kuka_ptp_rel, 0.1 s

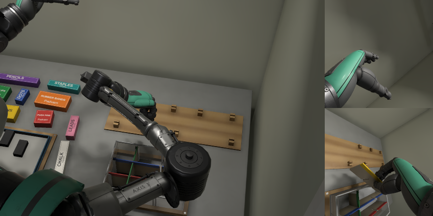R joints 84 37 -89 109 43 -106 85, 491 -155 157, -9 -28 -96, 91 -41 3, 0, tips 15 38 124, 24 52 125, 6 52 125, -10 41 59, -22 41 53. L joints 42 1 -19 131 0 -64 96, 502 33 555, 58 -81 12, -78 -59 -23, 96, tips 15 12 123, 21 -106 124, 4 -106 125, -13 -107 122, -28 -104 102. Torso joints 299. Camera -200 -545 1158, 58 28 -76, 45 -89 2

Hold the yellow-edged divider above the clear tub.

R: PTP_REL {A1 2.27, A2 0.89, A3 -2.18, A4 0.15, A5 4.08, A6 -2.08, A7 6.12}
R: GRIP(0.2)
L: PTP_REL {A1 0.39, A2 -0.08, A3 0.05, A4 -0.04, A5 0.07, A6 -0.29, A7 -0.03}
SET_torso({t1 -1.6})
